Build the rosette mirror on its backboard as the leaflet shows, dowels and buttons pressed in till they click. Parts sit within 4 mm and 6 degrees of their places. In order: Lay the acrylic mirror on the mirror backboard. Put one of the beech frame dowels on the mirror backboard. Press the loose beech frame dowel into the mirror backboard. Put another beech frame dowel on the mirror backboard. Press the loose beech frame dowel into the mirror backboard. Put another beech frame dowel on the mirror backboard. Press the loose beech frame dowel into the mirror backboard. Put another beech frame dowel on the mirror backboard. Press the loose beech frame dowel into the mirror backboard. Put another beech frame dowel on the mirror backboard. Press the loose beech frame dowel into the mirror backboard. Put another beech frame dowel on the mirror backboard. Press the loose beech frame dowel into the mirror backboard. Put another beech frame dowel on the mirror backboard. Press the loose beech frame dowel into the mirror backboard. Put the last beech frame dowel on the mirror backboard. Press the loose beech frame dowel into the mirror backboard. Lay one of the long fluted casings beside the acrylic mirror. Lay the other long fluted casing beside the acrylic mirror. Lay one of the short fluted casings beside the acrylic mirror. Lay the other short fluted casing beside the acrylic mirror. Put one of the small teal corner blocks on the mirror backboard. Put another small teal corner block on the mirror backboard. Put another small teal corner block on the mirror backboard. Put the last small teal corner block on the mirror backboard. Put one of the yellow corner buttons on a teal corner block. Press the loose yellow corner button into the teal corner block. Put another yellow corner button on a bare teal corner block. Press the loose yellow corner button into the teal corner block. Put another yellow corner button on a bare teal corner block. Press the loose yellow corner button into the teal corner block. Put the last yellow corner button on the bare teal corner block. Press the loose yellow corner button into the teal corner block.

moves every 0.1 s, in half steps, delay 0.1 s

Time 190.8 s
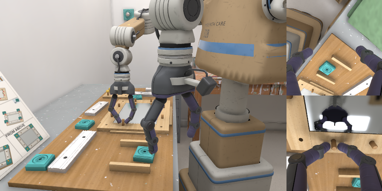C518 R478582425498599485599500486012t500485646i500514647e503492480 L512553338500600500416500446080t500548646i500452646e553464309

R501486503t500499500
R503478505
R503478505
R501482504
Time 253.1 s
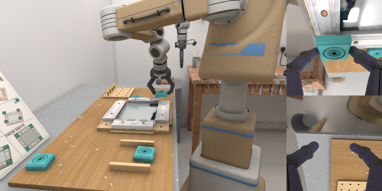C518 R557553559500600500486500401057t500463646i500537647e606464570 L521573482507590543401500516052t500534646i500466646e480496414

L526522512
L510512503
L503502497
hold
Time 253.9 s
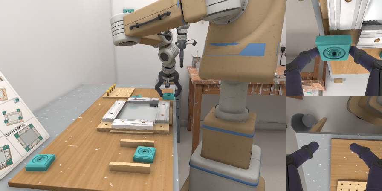C518 R557552559500600500486500401057t500463646i500537647e606464570 L529577487506590543401500515052t500534646i500466646e485501421

hold
L501500496
L502504494
L502512494
L502520494
L501520496
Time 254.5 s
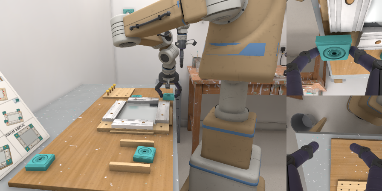C518 R557552559500600500486500401057t500463646i500537647e606464570 L529579486506590543401500515052t500534646i500466646e485502421

L499514497
L501508498t500492499i500510499
Lt500499500i500501500
Lt500502500i500498500
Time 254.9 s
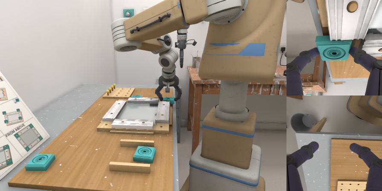C518 R557552559500600500486500401057t500463646i500537647e606464570 L529583486506590543401500515052t500534646i500466646e486505420

Lt500503500i500498500
Lt500502500
hold
L501496496500500506500
L503494497502500520500e515486532
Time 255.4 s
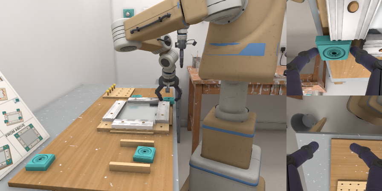C518 R557552559500600500486500401057t500463646i500537647e606464570 L529583486506590543401499514058t500537646i500463647e486505421

L505492497503500530500
L503492497504498535500
L496492499504498528500
L485494500503500518500
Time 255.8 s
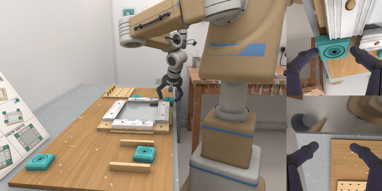C518 R557552559500600500486500401057t500463646i500537647e606464570 L529582486489588545403481514058t500537646i500463647e492502429

L479494500
L479496500
L485498500
hold
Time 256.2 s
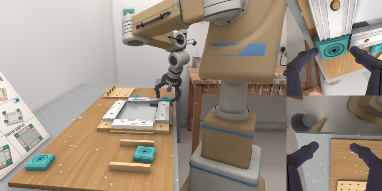C518 R557552559500600500486500401057t500463646i500537647e606464570 L524581487482587546405473514058t500537646i500463647e492501430

L501496498
L505494497
L508494496
hold
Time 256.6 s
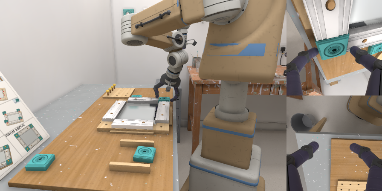C518 R557552559500600500486500401057t500463646i500537647e606464570 L524581487482587546405473514058t500537646i500463647e492501430

hold
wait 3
L502496494
hold
hold
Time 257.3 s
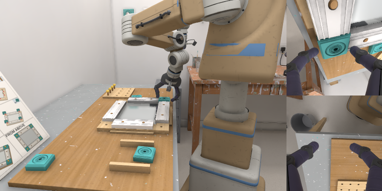C518 R557552559500600500486500401057t500463646i500537647e606464570 L525581486483587546405473514058t500537646i500463647e493501430

hold
L501480496t500507500i500493500
L498464493e496460507
L478466470496498499500e478444491
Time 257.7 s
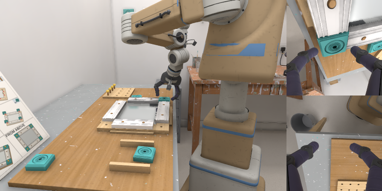C518 R557552559500600500486500401057t500463646i500537647e606464570 L525578486483587547405474514064t500541646i500460647e492500430

L453472443492496498500e456454459
L436482428491496495500e443474428
L431490420491496495500e444484411
L429496417490496497500e448488404
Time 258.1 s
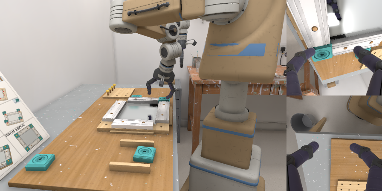C518 R557552559500600500486500401057t500463646i500537647e606464570 L514573474484589542404476513071t500544646i500456647e484490423

L431498418490496497500e456490399
L431498418489496495500
L431496420489496495500
L429496419491496495500
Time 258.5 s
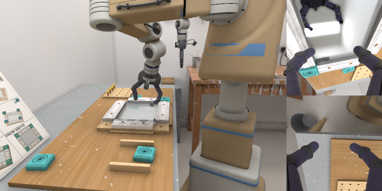C518 R557553559500600499486500401057t500463646i500537647e606464570 L498573457485593535403480511071t500544646i500456647e474488400

L429498419490496497500
L429498417489496496500
L432498421489496495500
L432498421491496495500
